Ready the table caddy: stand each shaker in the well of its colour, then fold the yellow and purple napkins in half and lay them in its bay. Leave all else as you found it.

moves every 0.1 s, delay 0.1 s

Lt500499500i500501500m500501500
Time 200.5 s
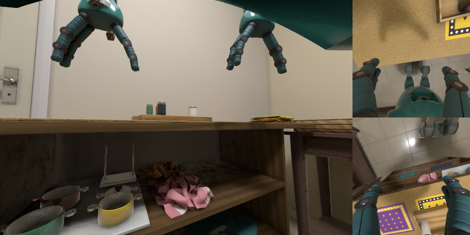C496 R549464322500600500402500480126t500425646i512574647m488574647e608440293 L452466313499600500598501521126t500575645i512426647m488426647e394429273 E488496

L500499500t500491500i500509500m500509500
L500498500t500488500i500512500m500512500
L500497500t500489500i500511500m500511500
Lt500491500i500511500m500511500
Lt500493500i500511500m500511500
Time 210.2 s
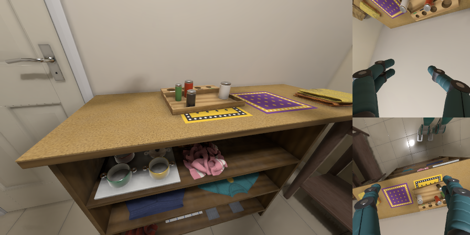C528 R568456302500600500400500501126t500425646i512574647m488574647e613431253 L481452345554538575416527546069t500544645i512457647m488457647e385442266 E500529

L449571482473487515500e488507491
L445579476471488516500
L446576470472490515500
L452562467474492513500
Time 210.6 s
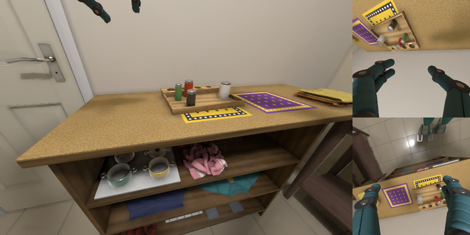C528 R568456302500600500400500501126t500425646i512574647m488574647e613431254 L459483336528574561404521519069t500544645i512457647m488457647e380444262 E500529

L458553464476493512500
L465542465479495510500
L471533468482496508500
L477525473485497507500
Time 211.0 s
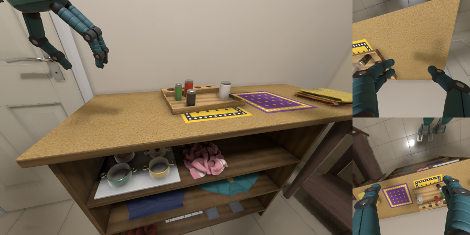C529 R568456302500600500400500501126t500425646i512574647m488574647e613431254 L440507320508594533400508504069t500544645i512457647m488457647e375448258 E500529

L483517479488498505500
L489511485492499503500
L494506492496499502500
hold
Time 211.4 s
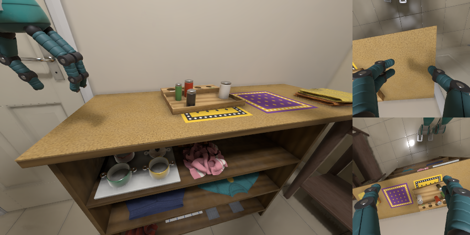C529 R568456302500600500400500501126t500425646i512574647m488574647e613431254 L432515310501599515400501500069t500544645i512457647m488457647e373449256 E500529

hold
hold
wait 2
B501498501
B502495501
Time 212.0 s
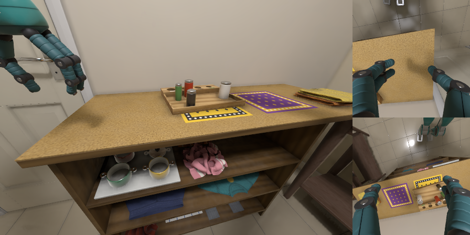C529 R568456302500600500400500501126t500425646i512574647m488574647e613431254 L432515310499599514400499500069t500544645i512457647m488457647e373450256 E500529

B504491502
B506488503
B507485504
B508483505
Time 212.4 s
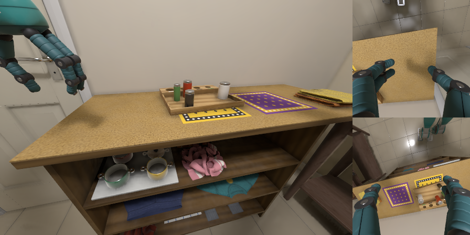C528 R568456302500600500400500501126t500425646i512574647m488574647e613431254 L432515310499599514400500500069t500544645i512457647m488457647e373450256 E500529

B510480506
B511477507
B512474507
B513472508
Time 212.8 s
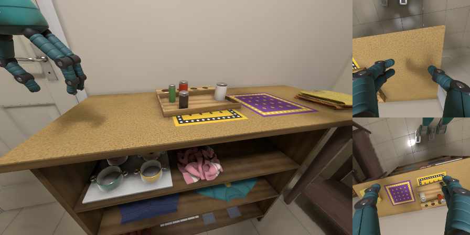C528 R568456302500600500400500501126t500425646i512574647m488574647e613431254 L432515310500599514400500500069t500544645i512457647m488457647e373450256 E500529

B515470508
B516468509
B516466510
B517465510
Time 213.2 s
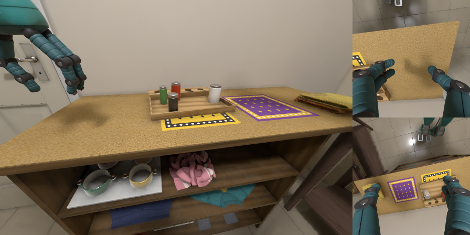C528 R568456302500600500400500501126t500425646i512574647m488574647e613431254 L432515310500599514400500500069t500544645i512457647m488457647e373450256 E500529

B518463510
B518462510
B518462511
B519462511
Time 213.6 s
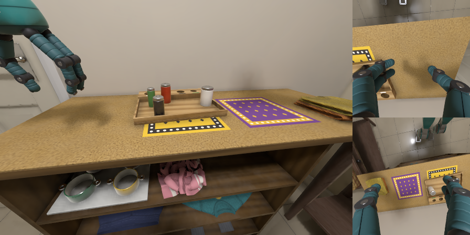C529 R568456302500600500400500501126t500425646i512574647m488574647e613431254 L432515310499599514400499500069t500544645i512457647m488457647e373449256 E500529

B519460511
B519460511
B519461511
B519462511
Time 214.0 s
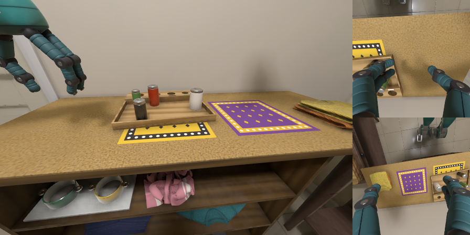C529 R568456302500600500400500501126t500425646i512574647m488574647e613431254 L432515310499599514400499500069t500544645i512457647m488457647e373450256 E500529

L499500500 B518462511
B518463510
B517464510
B517466510
